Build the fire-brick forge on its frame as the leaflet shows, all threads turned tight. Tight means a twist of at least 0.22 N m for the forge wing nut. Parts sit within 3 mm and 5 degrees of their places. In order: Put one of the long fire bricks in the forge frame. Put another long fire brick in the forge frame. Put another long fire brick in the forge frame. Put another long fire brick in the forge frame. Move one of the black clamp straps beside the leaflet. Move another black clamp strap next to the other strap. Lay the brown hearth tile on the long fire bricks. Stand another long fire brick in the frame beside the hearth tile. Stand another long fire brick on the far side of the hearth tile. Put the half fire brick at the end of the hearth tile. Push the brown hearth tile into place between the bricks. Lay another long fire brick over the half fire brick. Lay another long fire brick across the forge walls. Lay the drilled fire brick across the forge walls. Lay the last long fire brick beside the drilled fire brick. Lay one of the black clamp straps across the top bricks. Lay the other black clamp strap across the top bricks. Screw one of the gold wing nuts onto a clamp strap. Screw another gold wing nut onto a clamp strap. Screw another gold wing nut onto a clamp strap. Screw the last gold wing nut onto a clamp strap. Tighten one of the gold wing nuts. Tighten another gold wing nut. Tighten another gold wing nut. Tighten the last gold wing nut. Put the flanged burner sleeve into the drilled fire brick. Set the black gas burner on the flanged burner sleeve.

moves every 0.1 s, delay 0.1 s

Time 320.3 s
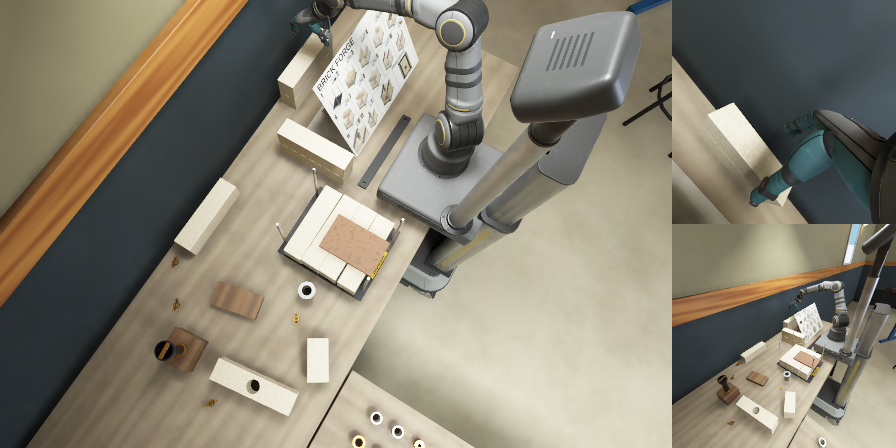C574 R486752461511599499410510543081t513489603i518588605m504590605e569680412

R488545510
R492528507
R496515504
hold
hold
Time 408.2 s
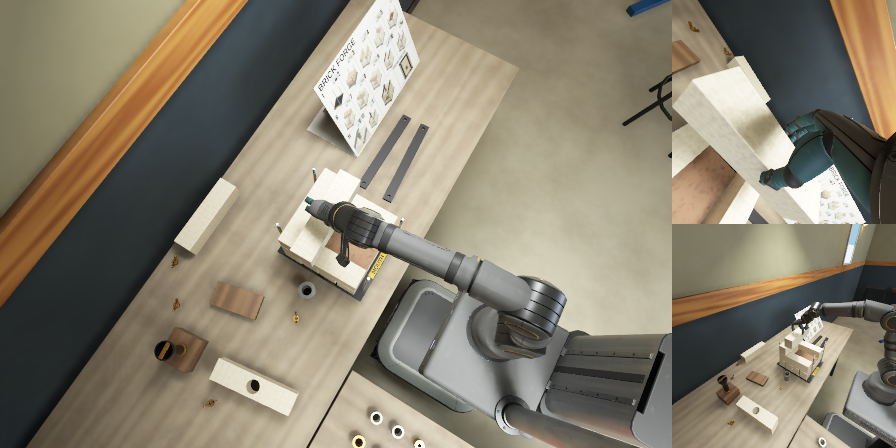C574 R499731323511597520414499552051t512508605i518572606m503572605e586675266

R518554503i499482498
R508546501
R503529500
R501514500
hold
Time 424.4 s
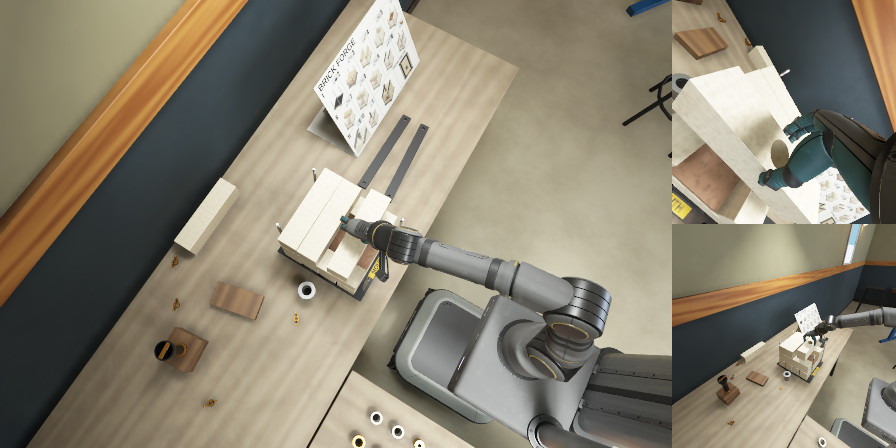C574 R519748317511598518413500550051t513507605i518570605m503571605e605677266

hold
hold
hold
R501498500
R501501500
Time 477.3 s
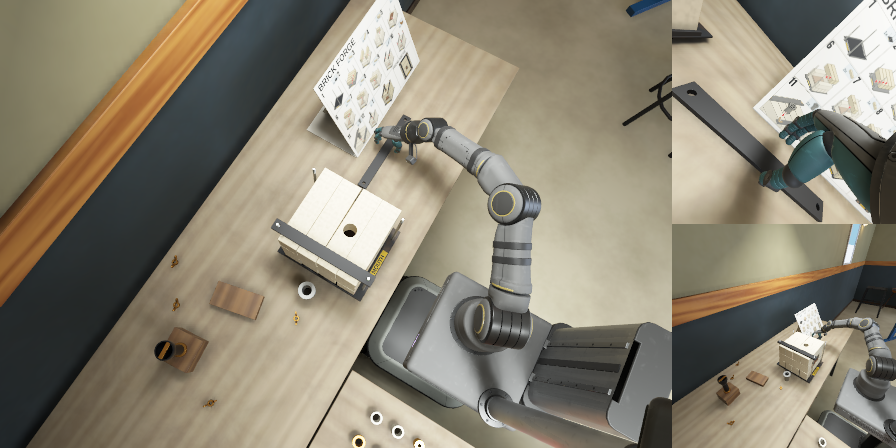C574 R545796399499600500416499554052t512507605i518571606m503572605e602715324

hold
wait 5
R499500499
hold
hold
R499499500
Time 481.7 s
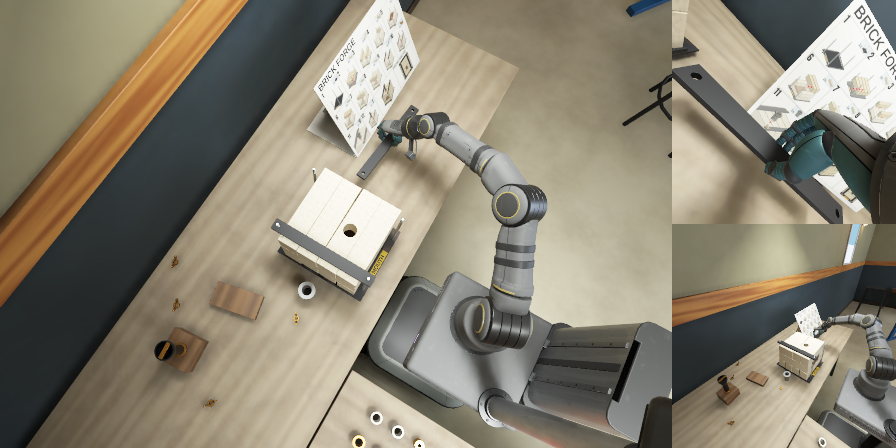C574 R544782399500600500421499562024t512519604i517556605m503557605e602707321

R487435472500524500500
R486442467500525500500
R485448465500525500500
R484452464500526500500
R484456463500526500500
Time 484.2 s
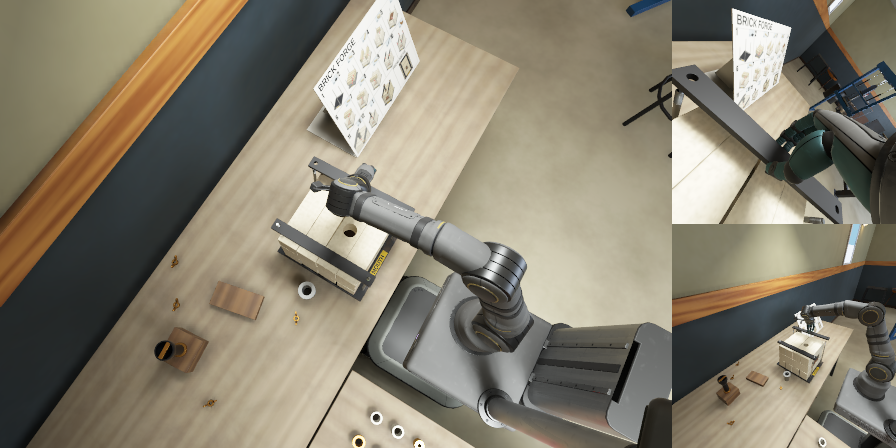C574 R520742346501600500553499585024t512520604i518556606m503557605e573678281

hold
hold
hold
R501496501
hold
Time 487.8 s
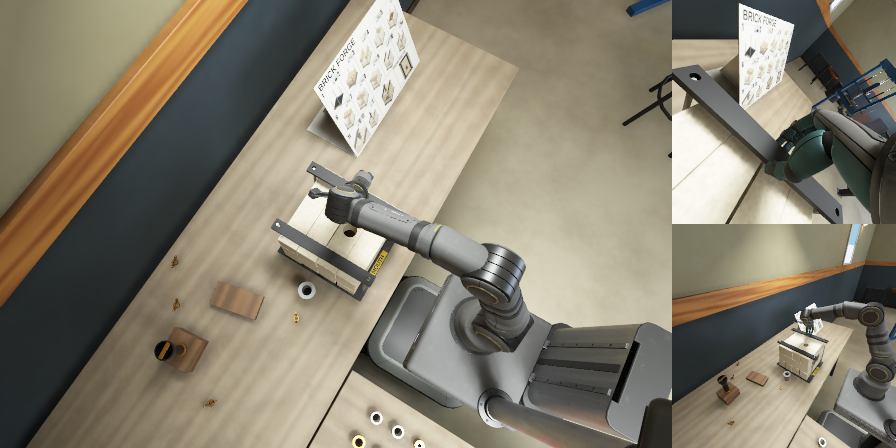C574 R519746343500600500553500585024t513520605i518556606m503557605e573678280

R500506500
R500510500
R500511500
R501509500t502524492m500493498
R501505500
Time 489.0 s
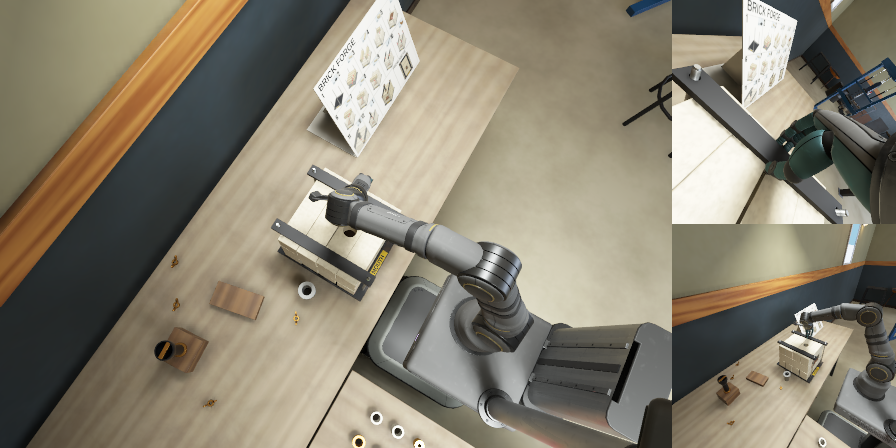C574 R519751343500600500553500585024t512520605i518556606m503557605e571679281

Ri500501500m500501500
Rt500499500i500502500m500502500
Rt500499500i500502500m500503500
Rt500498500i500503500m500503500
Rt500493499i500508499m500508499
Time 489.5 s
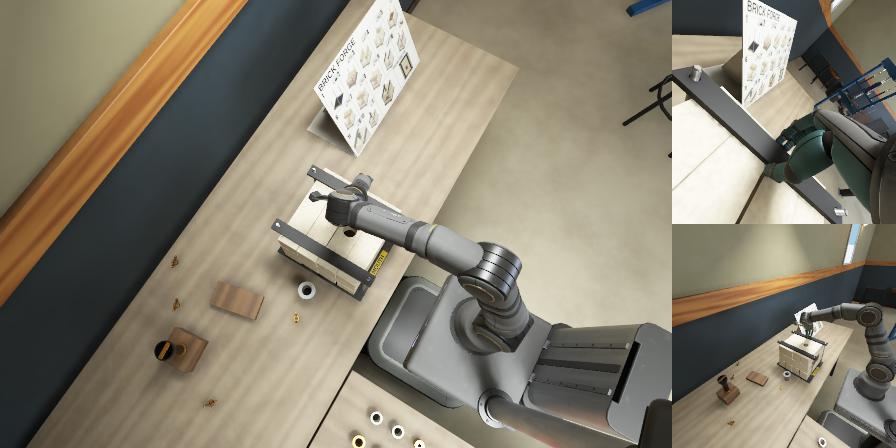C574 R519751343500600500553500585030t512517605i518559606m503560606e571679281

Rt501489499i500512499m500512499
Rt501486500i500516500m501516500
Rt500484500i500517500m501517500
Rt500484499i500516499m501517500
Rt500483496i500516496m500517497
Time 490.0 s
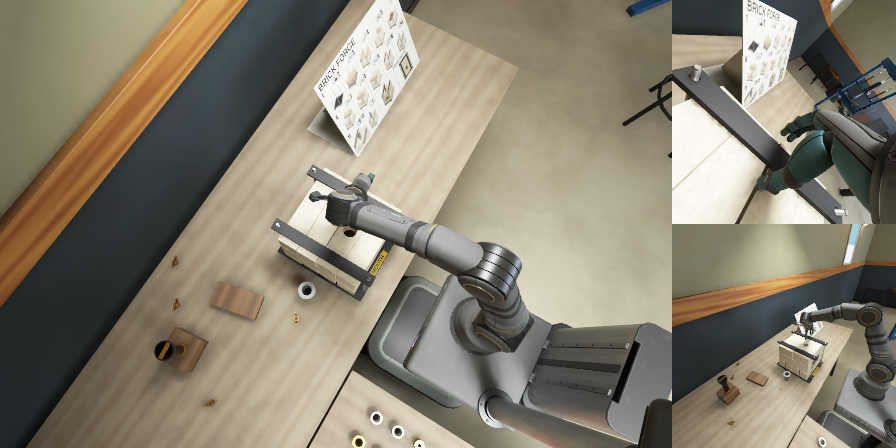C574 R519751343500600500553500585068t512499605i518580606m503580605e571679281

Rt501485495i500516493m500517494
Rt500483492i500516491m500515492
Rt499483488i500514490m500517488
Ri500512491m500510492
Rt500494494m500506495
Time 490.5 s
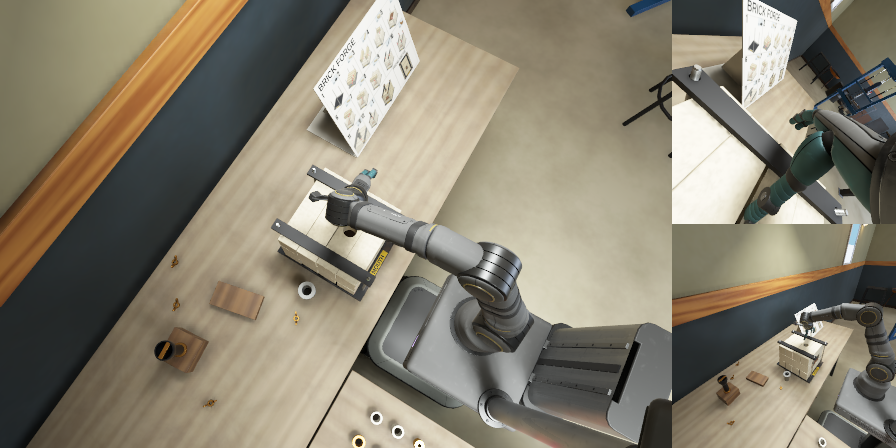C574 R519751343500600500553500585081t512473594i518603595m504606595e571679281

hold
Rm500501499
hold
R500493500500498500500
R500481500500495500500
R496473498500489499500
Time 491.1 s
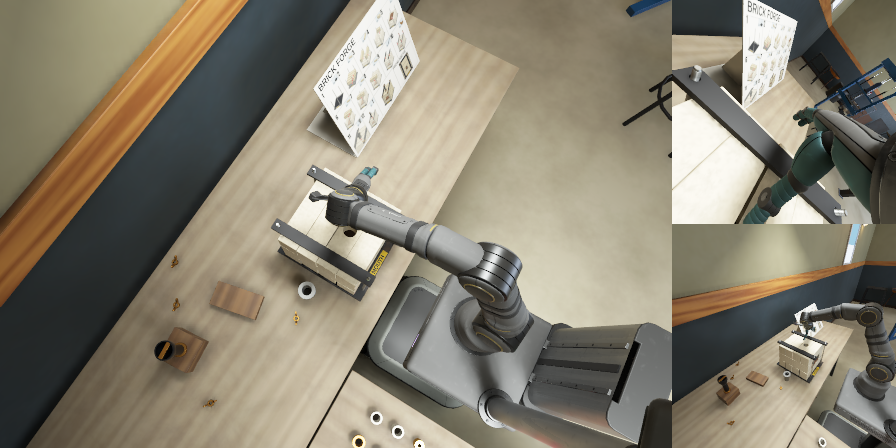C574 R519750343500600500552500585081t513470590i518609591m503609592e571679281

R488471493500484499500
R478475487500479499500
R467480481500476499500
R460485477500475499500
R456488474500475499500
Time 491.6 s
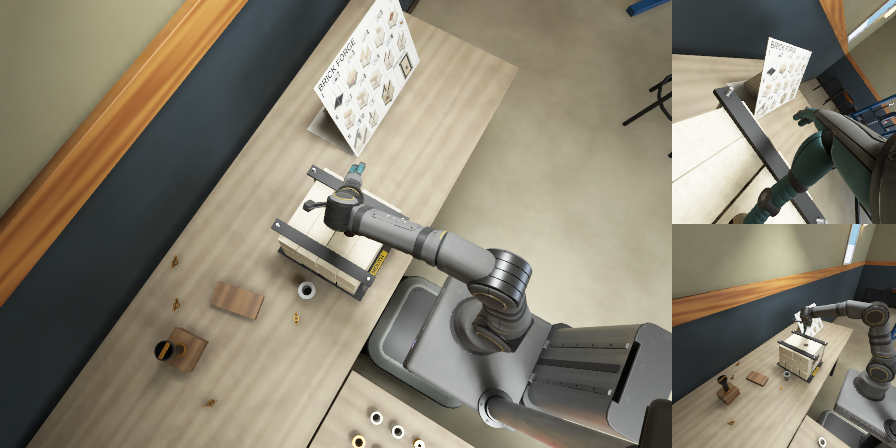C574 R512740339501600500529499596081t513470590i518609591m503609591e574676278

R453490472499475499500e491505502
R451490472499475500500
R450491471499475500500
R450492471500475500500
R450493470500476499500
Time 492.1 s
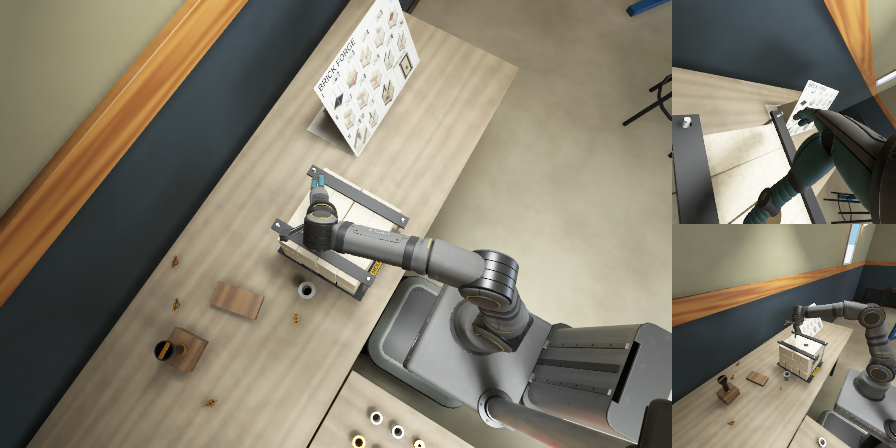C574 R494736329502600500499500600081t513470590i518609591m503609591e570678278

R450493470500475499500
R450492471500475500500
R451492472500475500500
R453493473500475500500
R455493474500475500500
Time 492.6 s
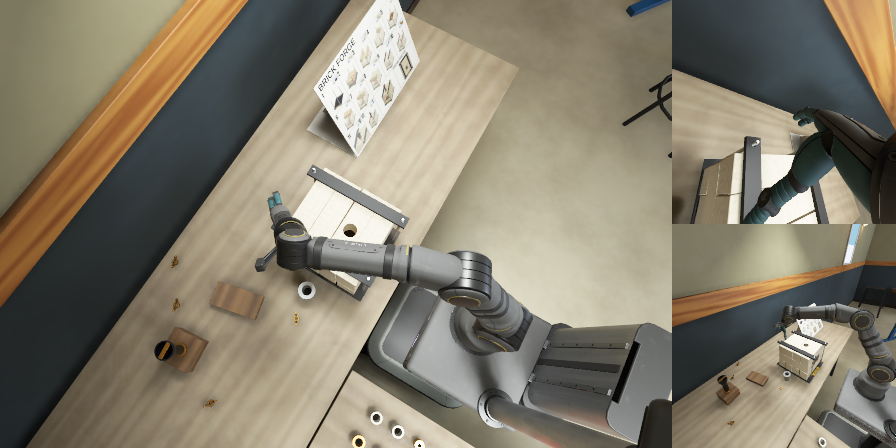C574 R472733316503600501462500593081t513470590i518609591m503609591e562683279

R459494476500476500500
R463494478501476500500
R470496482501478500500
R478497487500481500500
R487498493500486500500
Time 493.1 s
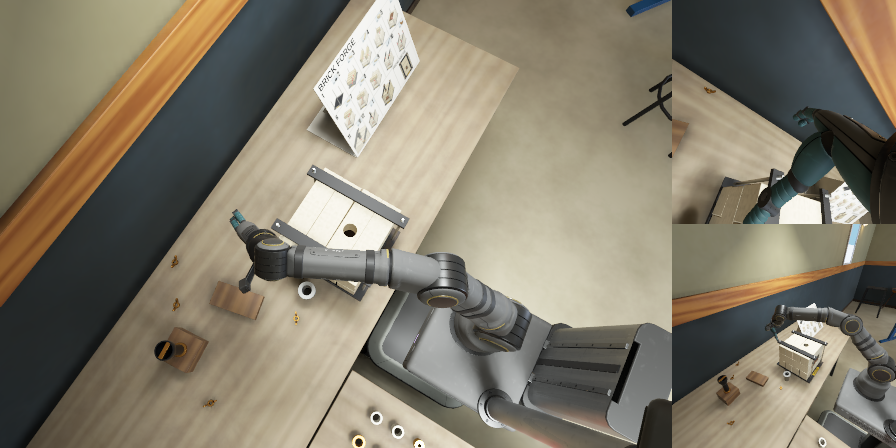C574 R457731307504600503434500575081t513470590i518609591m503609591e553690279

hold
hold
hold
hold
B501500500
B508500500
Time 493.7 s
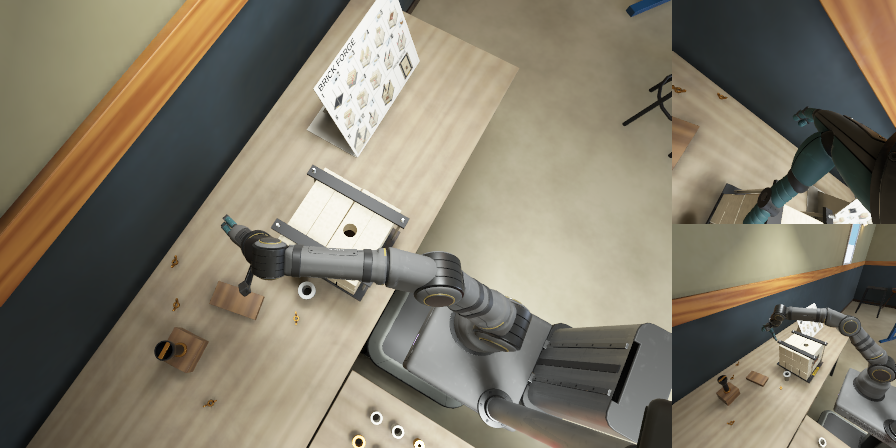C574 R455731306503600503427500569081t513470590i518609591m503609591e552692280

B522501499
B538502499
B550502499
B557502499
R500499501 B559502498
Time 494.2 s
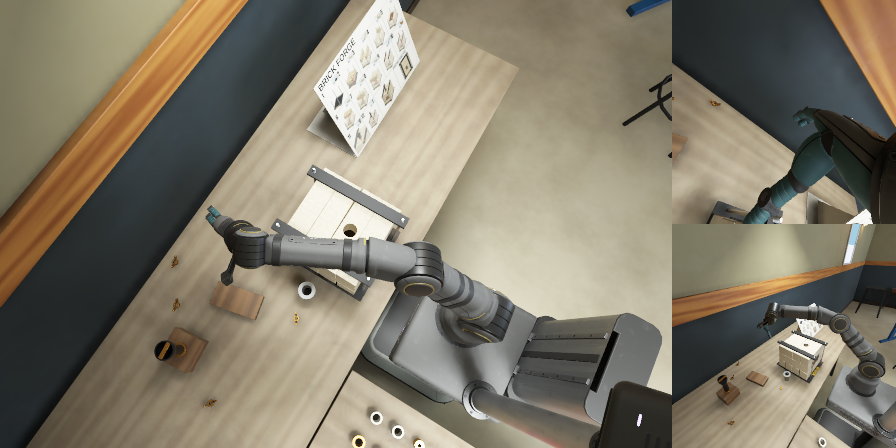C574 R443731312503600503428500569081t513470590i518609591m503609591e540692287

B556502498
B547502499
B533502500
B517501500
hold
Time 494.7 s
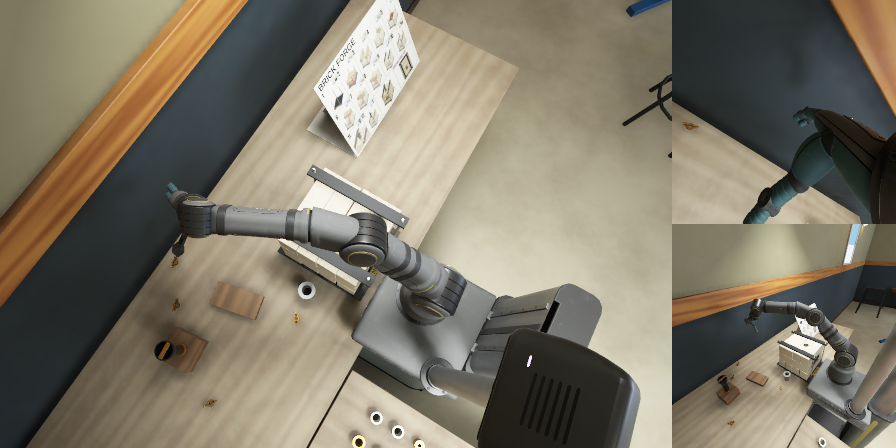C574 R421731325504600503428500569081t513470590i518609591m503609591e517692299

hold
hold
hold
hold
hold
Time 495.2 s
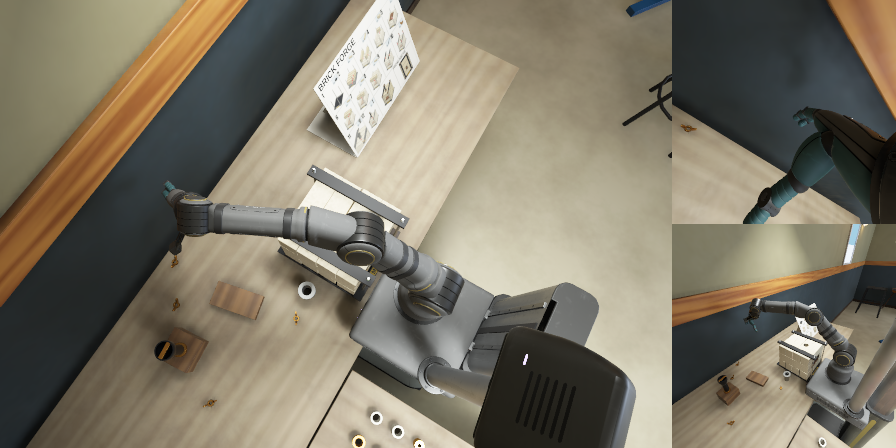C574 R419731326503600503428500569081t513470590i518609591m503609591e516692300

hold
hold
hold
Re500499496
hold
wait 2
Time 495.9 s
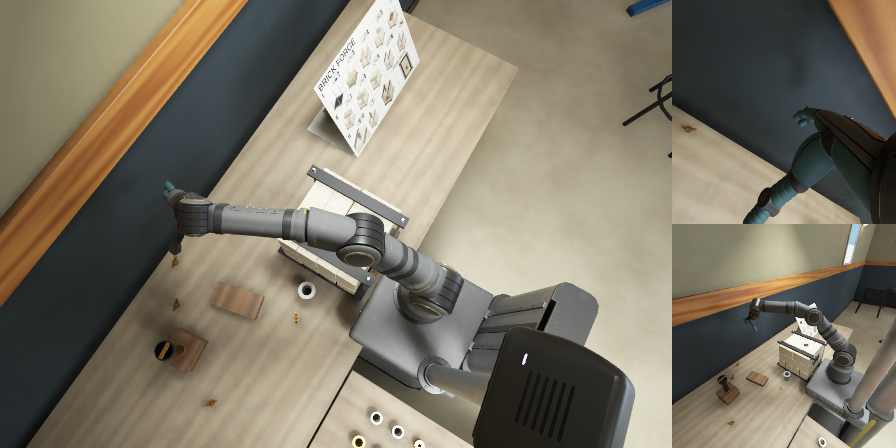C574 R419731326503600503428500569081t513470590i518609591m503609591e516692299

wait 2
R499503500499499500500
R493517497498496499500
R483541491495490497500e485517499
R472570483493483496500e474529496
R464595475492476496500e467542491
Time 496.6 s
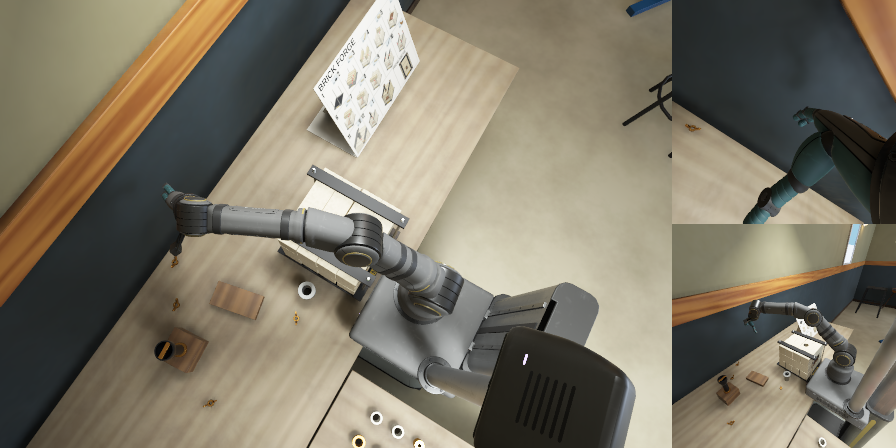C574 R418735325504600502425502567081t513470590i518609591m503609591e515694299

R461611469494473498500e464553487
R463618467498472501500e465560483
R468614467503473504500e469561479
R474601471506475506500e477558478
R482580476508479506500e484548479
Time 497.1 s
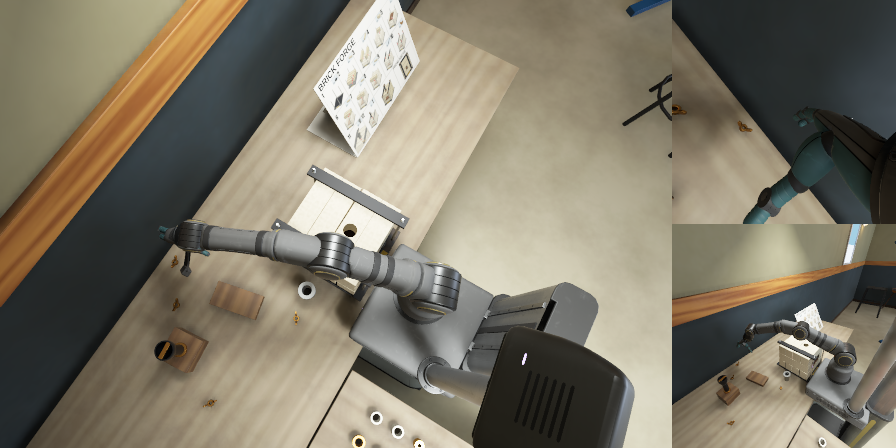C574 R403777313508600497407508537081t513470590i518609591m503610591e501714294

R488556483507485506500e492534484
R494532490
hold
R499504500501499501500
hold
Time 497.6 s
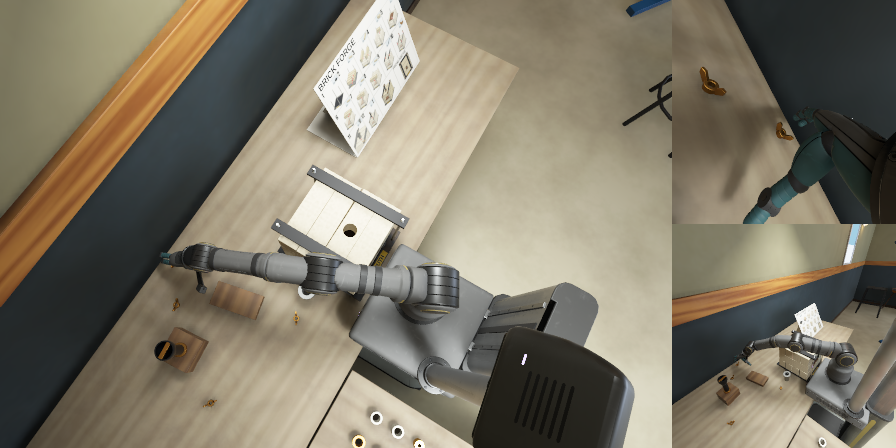C574 R398799307502600506402501518081t513470590i518609591m503610591e497727288

hold
hold
R502507500
R502514500
R502519500
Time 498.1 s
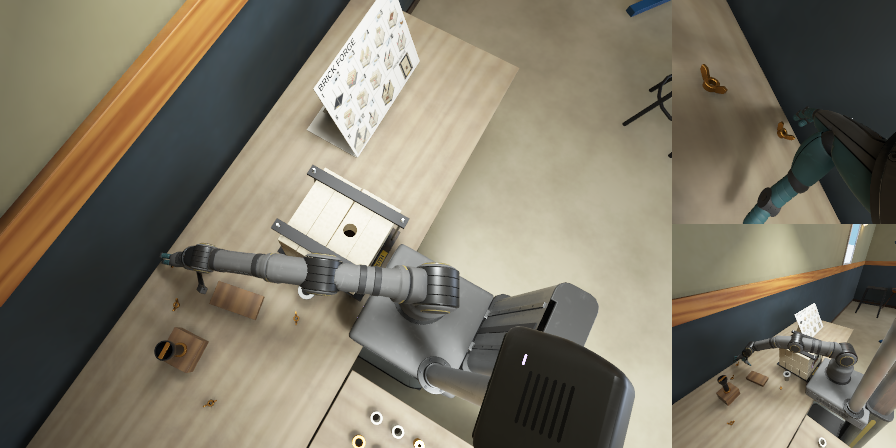C574 R398800307501600507402500518081t513470590i518609591m503610591e497728288

R501518501
R501513501
R502508501
R506504500
R510501499
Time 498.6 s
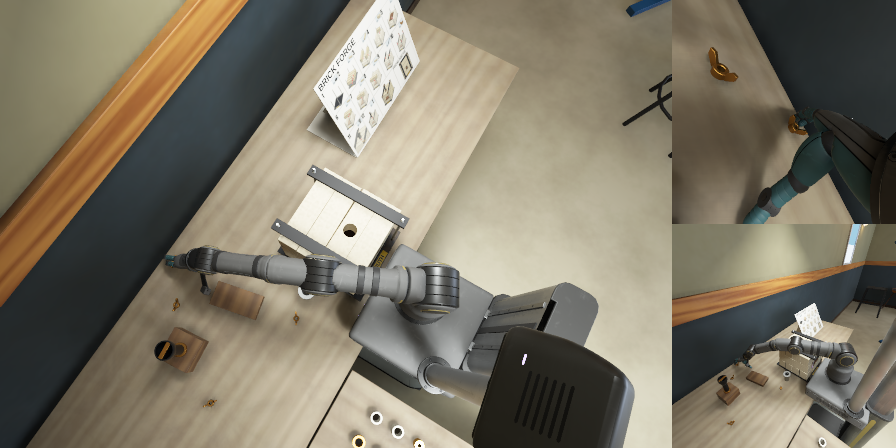C574 R398806307501600507402500518081t513470590i518609591m503610591e496732289

R517499497
R525499496
R533499495
R538499494
R541499494
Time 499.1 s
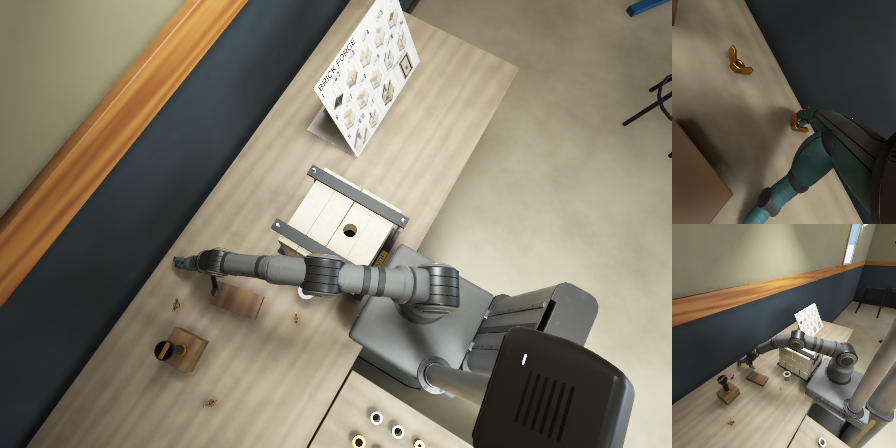C574 R406807305501600507402500518081t513470590i518609590m503610591e498721287

R543500494
R542500494
R539500494
R532500495
R525500496
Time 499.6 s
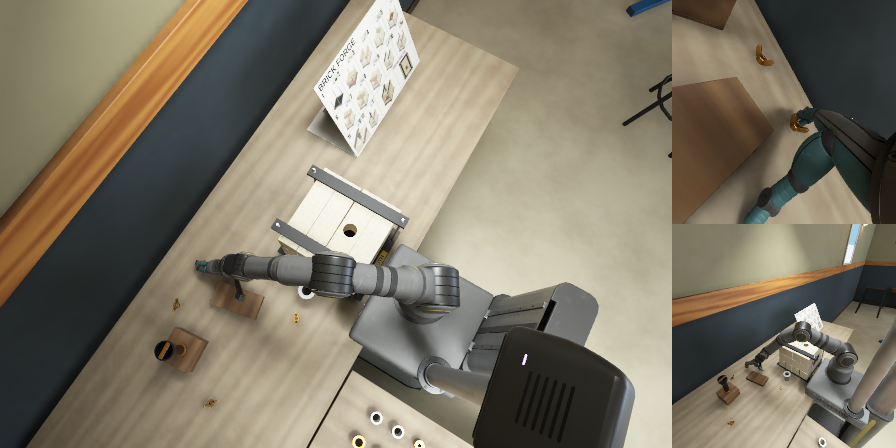C574 R422807302501600507402500518081t513470590i518609590m503610591e503707285

R516500498
R510499499
R502495501
R496489502
R488479503
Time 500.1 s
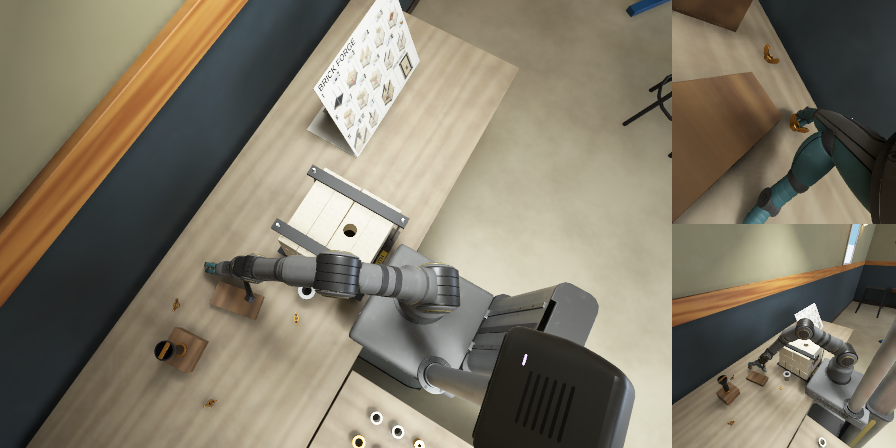C574 R427806301501600507402500518081t513470590i518609590m503610591e505702284

R481470504
R471468506498500501500
R464471508497500501500
R471481508497500501500
R482490506
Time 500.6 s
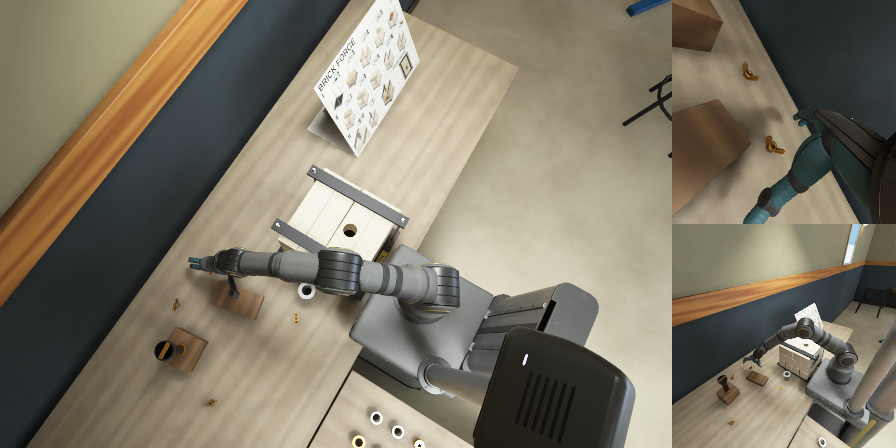C574 R418796303501600505402500518081t513470590i518609590m503610591e506702286

hold
hold
R500499501499500500500
hold
hold
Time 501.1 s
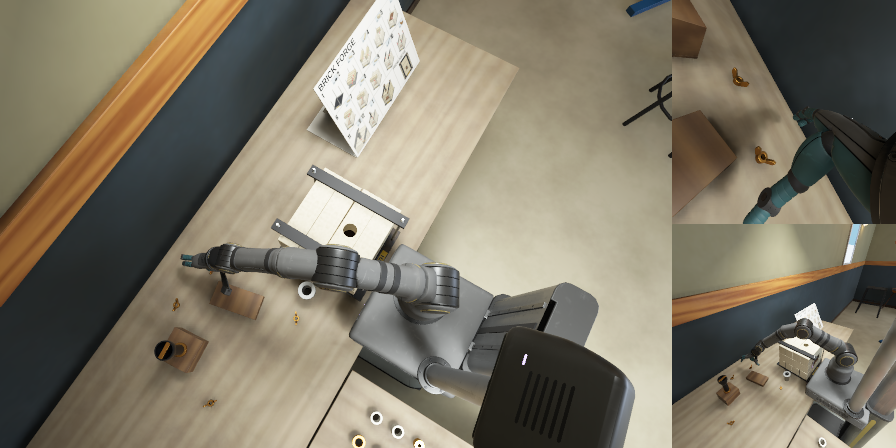C574 R415794304500600504402500518081t513470590i518609590m503610591e504704287

R501500500
Ri499499501m500499501
Rt500503504i498495505m500487505
Rt502509508i497488510m500451501
Rt501515510i496483511m501434481
Rt500516509i496484509m502446467
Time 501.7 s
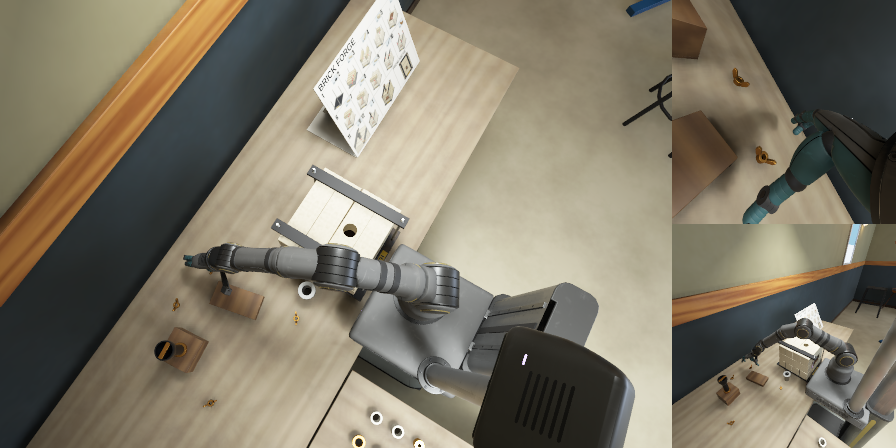C574 R415794304501600503402500518081t514475596i516602597m503576597e505704288

Rm502475472
Ri499496502
Rm500498495
Rm500499497
R499502502t499506501i500494501
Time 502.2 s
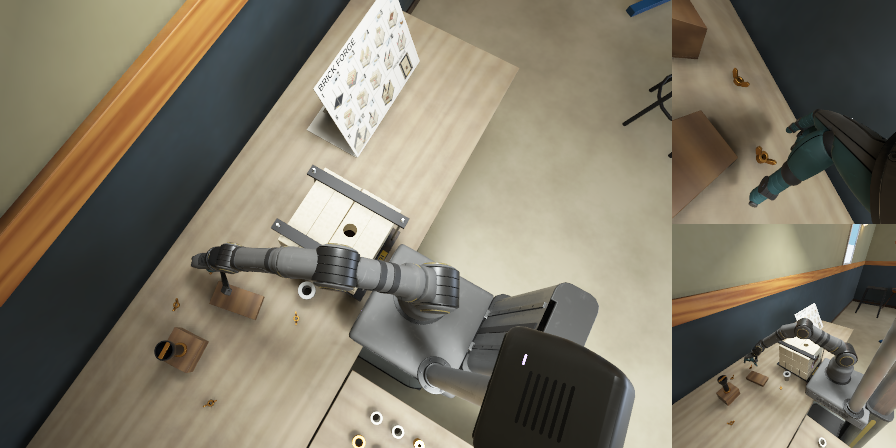C574 R415794304501600503402500518061t513489603i513589604m505537564e505704288

R497506503498499501500t499511501i500489501
R496507503497499501500t500512501i500485501
R497505502t500513500i500486500
R499502502498500500500t500512500i500487500
Rt500512500i500489500
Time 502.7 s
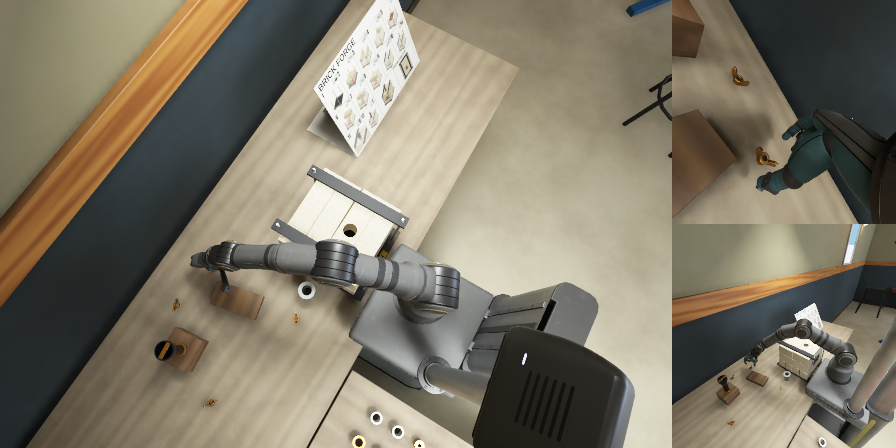C574 R413796305500600501401500517037t513504604i513571605m505537563e504706290

Rt500510500i500495500
Rt500503500i500496500
Rt500502500
Rt500499500i500499500
Rt501506499i501494499m500500499
Rt500502500i500499500m500499500
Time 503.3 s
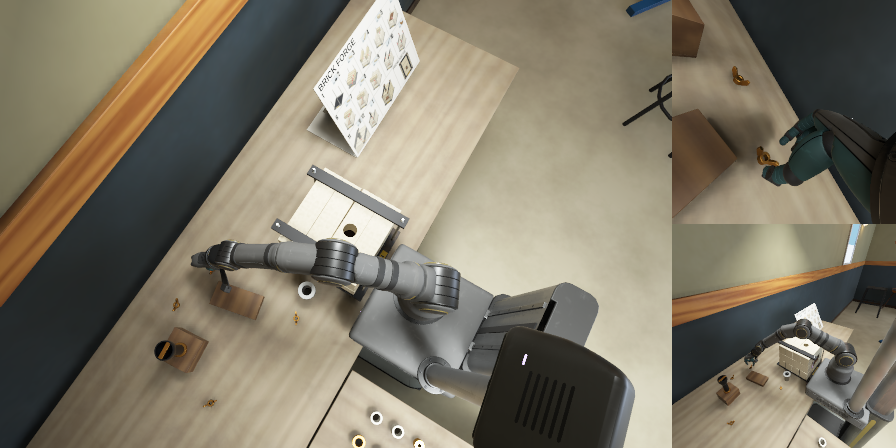C574 R414797305500600500401500517023t513514604i513562605m505537562e504706291

Rt500505500i500496500m500500499
Rt500500501i500503501m500500501
Rt500499500
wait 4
R500507500
R500515500
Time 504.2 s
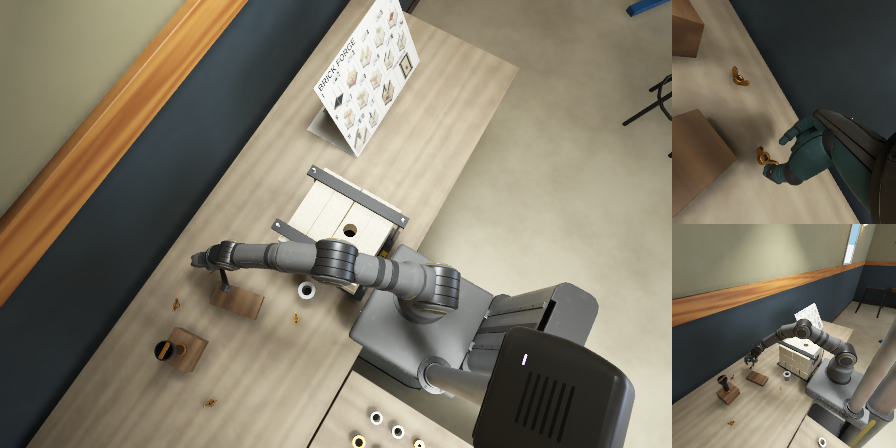C574 R414797305500600500401500517021t513516604i513562606m505536563e504706291

R500520500
R500519500
R501513501
hold
hold
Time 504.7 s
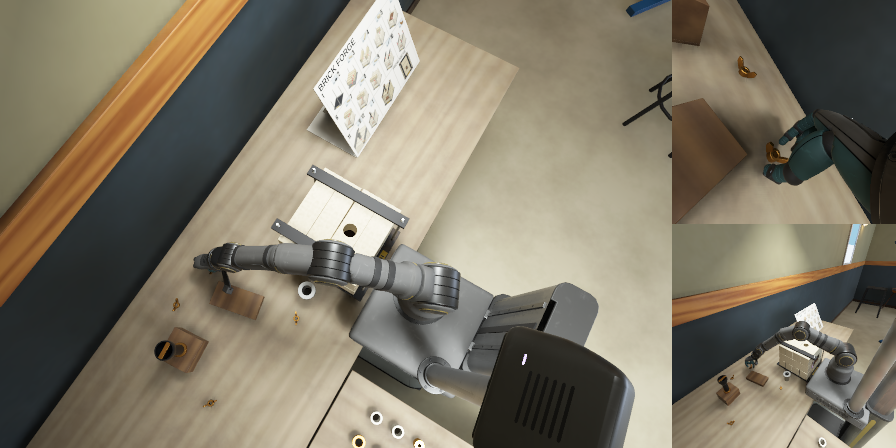C574 R413802305500600500401500517021t513516604i513562606m505536563e502710291

hold
hold
Rt500505500i499494500
hold
Rt500505500i500493499
Rt500504500i501493499
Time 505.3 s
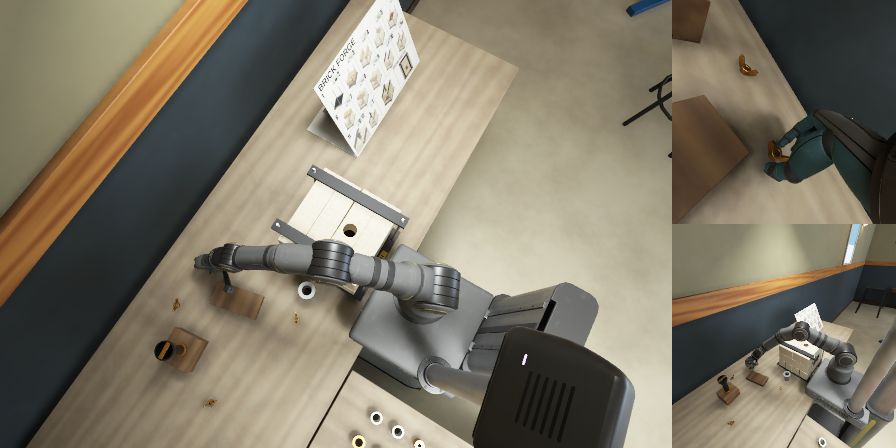C574 R414803305500600500401500517015t513520604i512558606m505536563e502710291

Rt500504500i501494500
Rt500504500i500496500
Rt500504500i500496500
Rt500504500i500495500
Rt500502499i500497499m500500499
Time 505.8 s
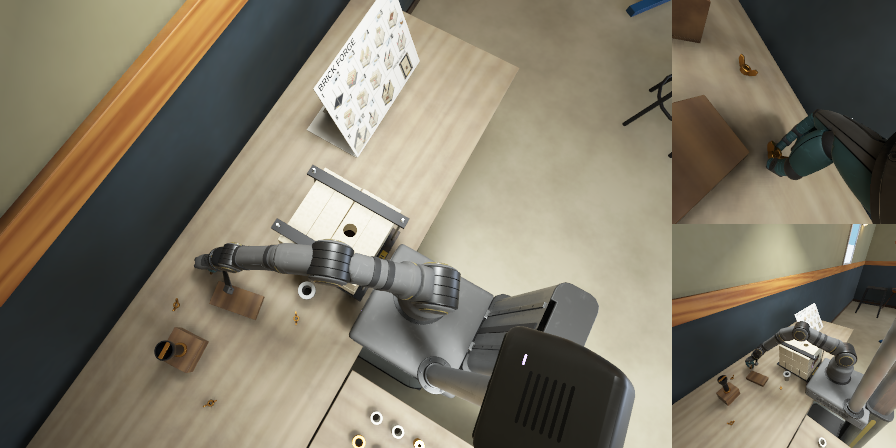C574 R414803305500600500401500517007t513524605i513552605m505536563e502710291

Rt500506498i501493497m500500498
Rt501510497i502490496m500500497
hold
Rt501507498i501494498m500500497
Rt500504499i500497499
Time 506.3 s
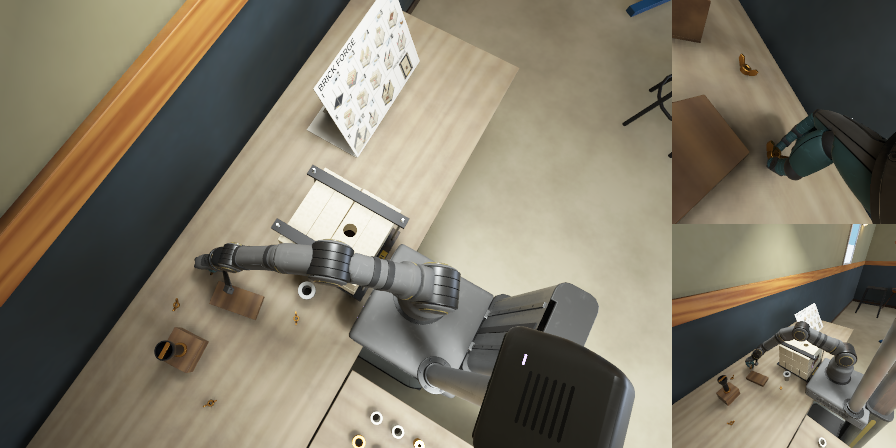C574 R414804305500600500401500517005t513525604i514550605m505537560e502710291

Rm500500497
hold
Rm500500498
hold
R500498501
R500490501500501500500
R499479503500504500500
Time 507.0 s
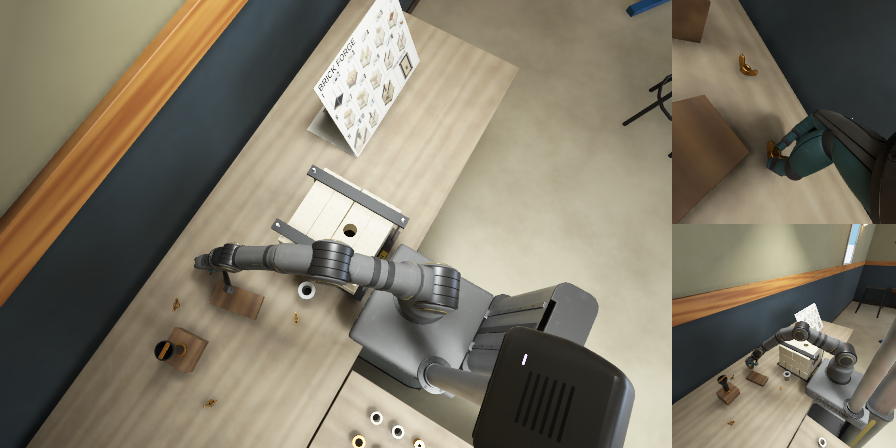C574 R414803305500600500401500517006t513525604i513550605m506537556e502710291

R497464506500510500500
R495451510500516500500
R494442512500520500500
R496437513500523501500
R502437513500524501500
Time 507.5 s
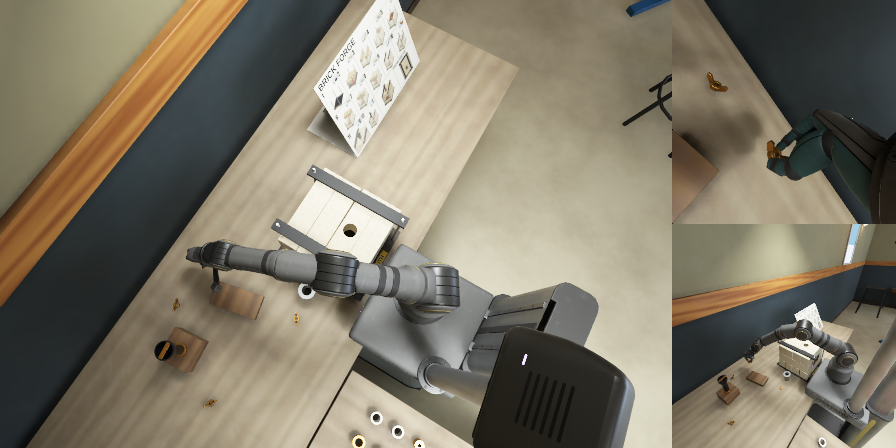C574 R412788308500600500406500534006t513525604i513550605m506537556e504704285

R510439513500525501500t501506499i501495499
R521444513500525500500t501507498i501494498m500500499
R529448513500525500500t501508498i501493498m500501498
R538451512500525500500i501491498
R545454512500524499500t501509497i502491497m500501498
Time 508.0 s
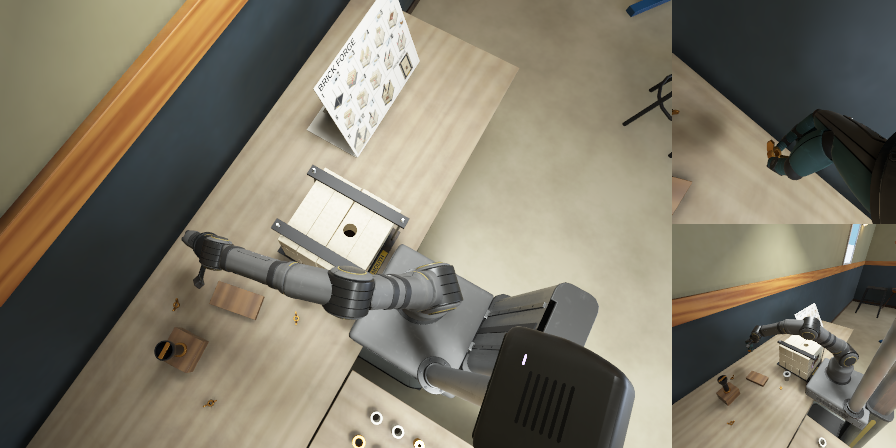C574 R418765312499600500422500563005t513526604i513550605m506537555e510695275

R551457512500524499500t501510497i502490496
R555460512500524499500t501511497i502489496
R557463511500525499500i501490497m500500499
R558466511500525499500
R556470511500525499500
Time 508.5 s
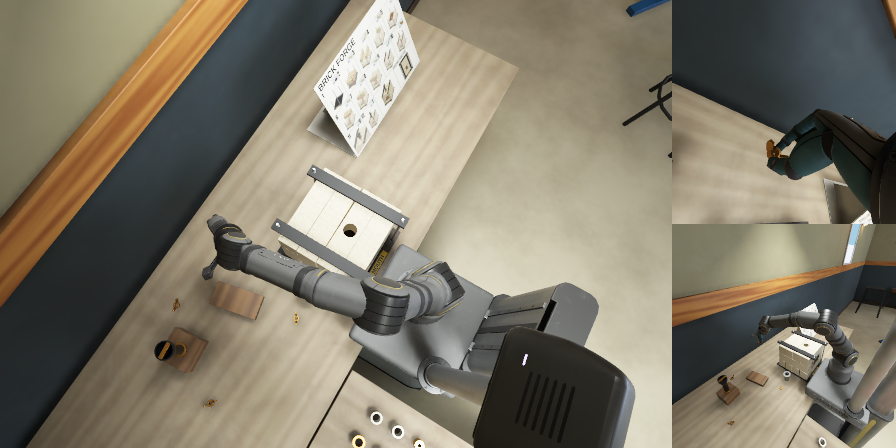C574 R438748316499600500447500585005t513526604i513550605m506538553e524684268

R554475511500525499500
R550482511500525499500e528488496
R546488511500524499500e522491496
R542496510500524499500
R537502510500523499500
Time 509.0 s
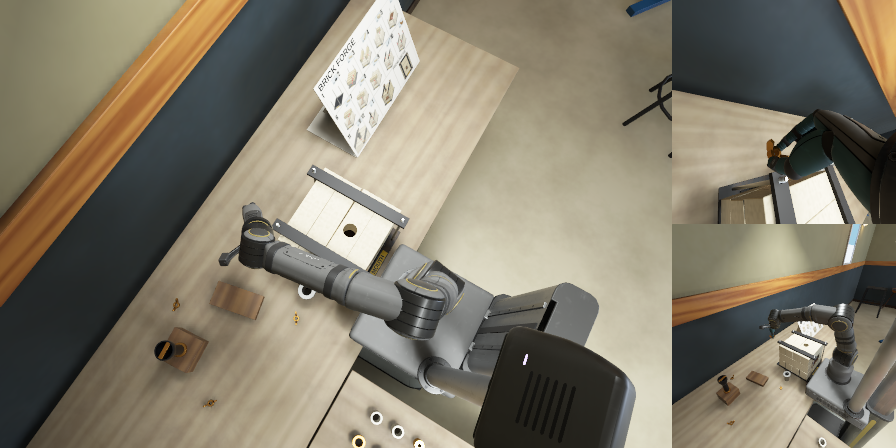C574 R458739320499600500479500598005t513527604i513550605m506538553e537677266

R530509508500519499500
R522512507500515498500
R513510505500509499500t500506499i501492498
R507506503500505499500t500503499i501495498m500500501
Rt500504499m500499502
